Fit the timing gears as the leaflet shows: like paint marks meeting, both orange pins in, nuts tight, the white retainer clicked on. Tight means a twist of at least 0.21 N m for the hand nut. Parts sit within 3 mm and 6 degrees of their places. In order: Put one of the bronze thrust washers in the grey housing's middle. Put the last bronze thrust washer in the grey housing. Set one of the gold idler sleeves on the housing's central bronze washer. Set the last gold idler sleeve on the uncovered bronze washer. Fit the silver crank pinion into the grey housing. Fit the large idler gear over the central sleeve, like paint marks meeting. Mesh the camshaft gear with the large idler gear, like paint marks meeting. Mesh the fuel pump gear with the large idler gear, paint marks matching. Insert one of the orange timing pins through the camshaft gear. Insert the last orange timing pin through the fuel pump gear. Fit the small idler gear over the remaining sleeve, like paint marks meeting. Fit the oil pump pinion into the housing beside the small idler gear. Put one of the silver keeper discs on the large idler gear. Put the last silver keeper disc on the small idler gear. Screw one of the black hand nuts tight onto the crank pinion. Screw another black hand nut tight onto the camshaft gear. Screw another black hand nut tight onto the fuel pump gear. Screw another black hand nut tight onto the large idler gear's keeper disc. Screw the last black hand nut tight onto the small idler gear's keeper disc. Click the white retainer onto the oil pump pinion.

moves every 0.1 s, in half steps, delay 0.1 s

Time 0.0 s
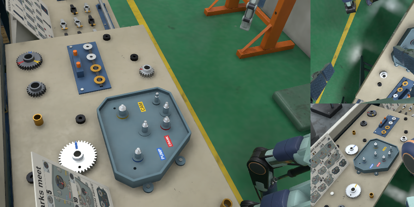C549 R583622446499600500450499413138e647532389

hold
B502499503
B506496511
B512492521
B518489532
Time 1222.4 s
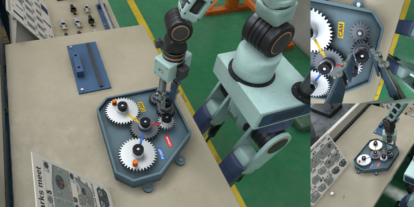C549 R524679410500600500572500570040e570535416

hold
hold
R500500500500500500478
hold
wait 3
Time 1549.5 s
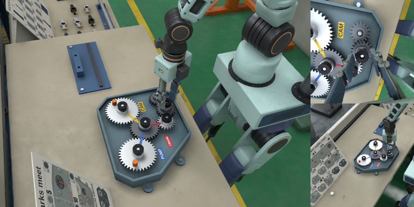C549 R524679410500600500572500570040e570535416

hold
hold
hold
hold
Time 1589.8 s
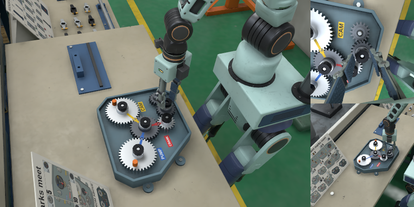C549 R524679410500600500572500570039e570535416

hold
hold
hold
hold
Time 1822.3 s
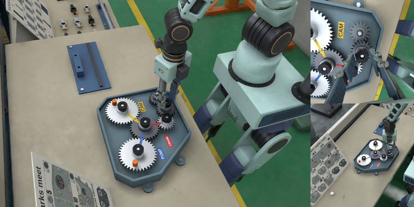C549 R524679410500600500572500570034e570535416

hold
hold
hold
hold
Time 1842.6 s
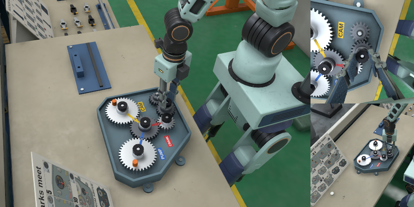C549 R524679410500600500572500570031e570535416

R500500500500500500509
hold
hold
hold
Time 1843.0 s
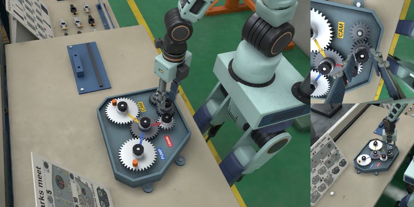C549 R524679410500600500572500570041e570535416

hold
hold
hold
R500500500500500500478
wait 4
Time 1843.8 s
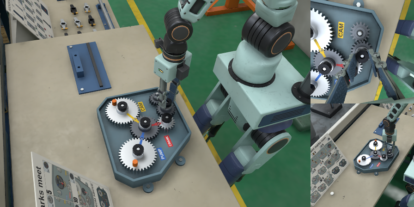C549 R524679410500600500572500570032e570535417

hold
hold
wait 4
R500500500500500500514
R500500500500500500509
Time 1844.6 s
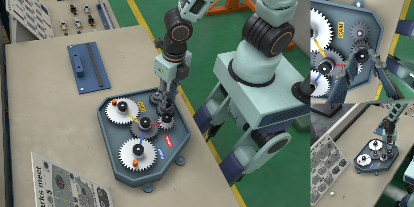C549 R524679410500600500572500570031e570535416

hold
hold
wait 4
R500500500500500500478
hold
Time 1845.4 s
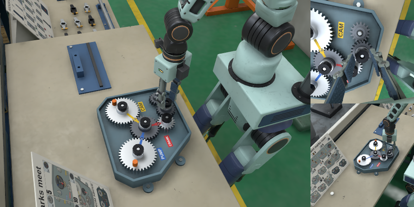C549 R524679410500600500572500570041e570535416

hold
hold
hold
hold
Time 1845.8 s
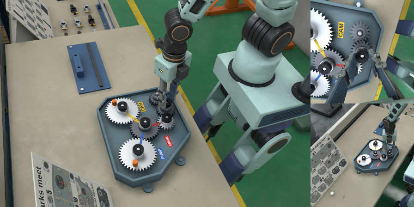C549 R524679410500600500572500570032e570535416

hold
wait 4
R500500500500500500515
R500500500500500500509
hold
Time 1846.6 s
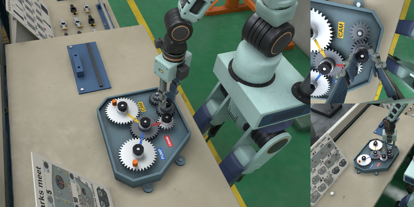C549 R524679410500600500572500570031e570535416

hold
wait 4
R500500500500500500478
hold
hold
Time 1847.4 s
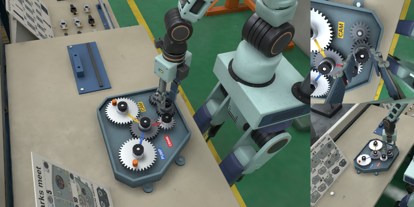C549 R524679410500600500572500570040e570535416

hold
hold
hold
hold
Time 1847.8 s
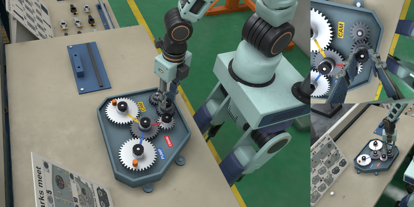C549 R524679410500600500572500570031e570535416

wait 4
R500500500500500500515
R500500500500500500509
hold
hold
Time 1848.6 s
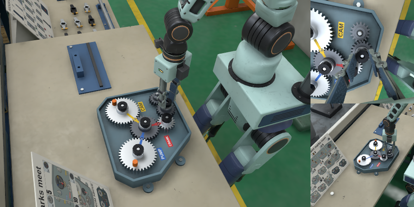C549 R524679410500600500572500570038e570535416

hold
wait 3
R500500500500500500478
hold
hold
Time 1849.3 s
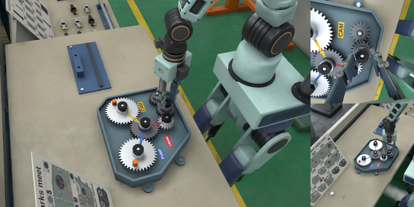C549 R524679410500600500572500570035e570535416

hold
hold
hold
hold
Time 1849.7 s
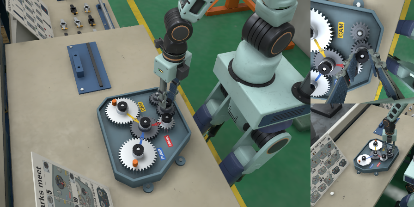C549 R524679410500600500572500570031e570535416

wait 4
R500500500500500500515
R500500500500500500509
hold
hold
hold
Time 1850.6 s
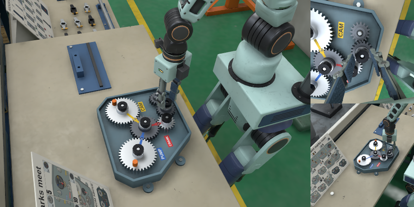C549 R524679410500600500572500570040e570535416

hold
hold
hold
R500500500500500500478
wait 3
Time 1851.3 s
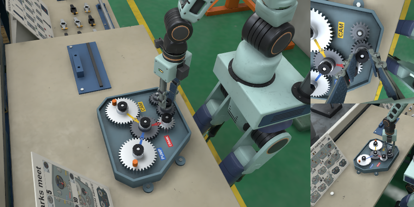C549 R524679410500600500572500570032e570535416

hold
hold
hold
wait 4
R500500500500500500515
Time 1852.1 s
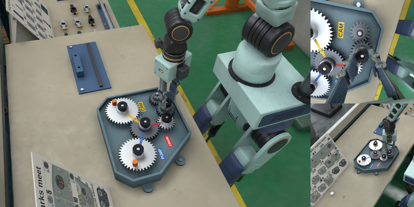C549 R524679410500600500572500570031e570535416

R500500500500500500509
hold
hold
hold
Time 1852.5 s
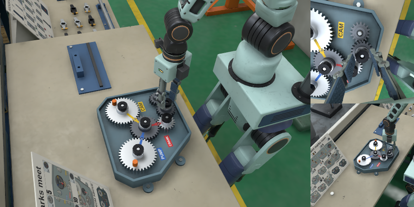C549 R524679410500600500572500570041e570535416

hold
hold
hold
R500500500500500500478
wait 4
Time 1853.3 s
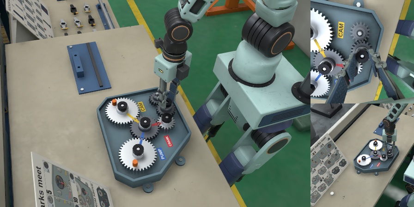C549 R524679410500600500572500570032e570535417

hold
hold
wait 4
R500500500500500500515
R500500500500500500509
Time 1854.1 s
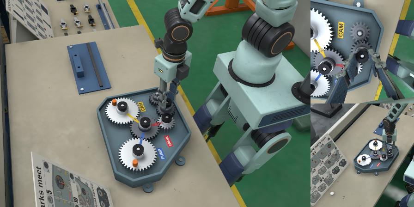C549 R524679410500600500572500570031e570535416

hold
hold
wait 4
R500500500500500500478
hold
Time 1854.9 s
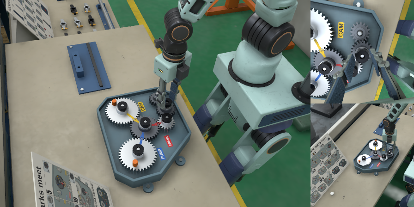C549 R524679410500600500572500570041e570535416

hold
hold
hold
hold
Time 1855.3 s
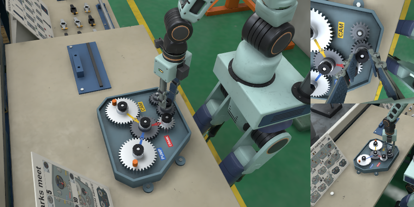C549 R524679410500600500572500570032e570535416

hold
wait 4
R500500500500500500514
R500500500500500500509
hold
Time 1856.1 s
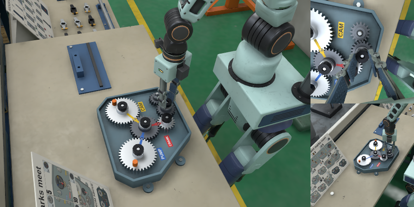C549 R524679410500600500572500570033e570535416

hold
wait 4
R500500500500500500478
hold
hold
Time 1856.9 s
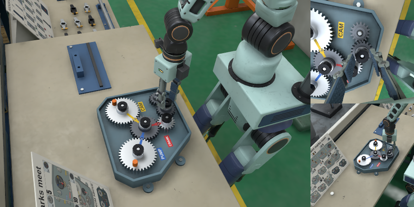C549 R524679410500600500572500570037e570535416

hold
hold
hold
hold
